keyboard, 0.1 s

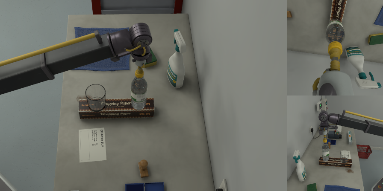R 18 1180 921, 0 100 0, -46 0 89, 0. Camera 1457, 2 82 57, 100 -3 0

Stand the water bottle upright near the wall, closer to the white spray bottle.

> r8
